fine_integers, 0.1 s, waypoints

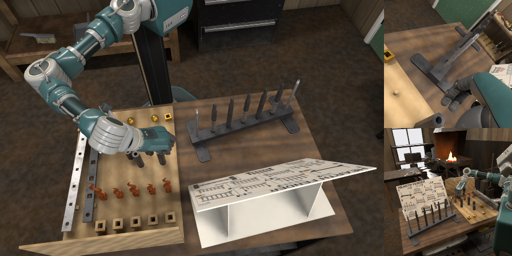R 452 -398 121, 0 0 -100, 30 95 0, 36, tips 15 22 125, 24 72 125, 6 72 125, -10 40 66, -21 39 60. Base. Camera 799 -569 823, -39 36 -85, 72 70 -4
45212,-39811,12056,-4728,-31009,7,3567,1511,2151,12453,2372,7214,12517,643,7222,12528,-986,4026,6590,-2093,3902,5978,0,0,0

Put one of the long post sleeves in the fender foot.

45125,-39781,10780,-4682,-31071,-15,3602,1496,2120,12442,2369,7118,12556,640,7250,12519,-989,4028,6561,-2059,3906,5931,-57,-38,-9
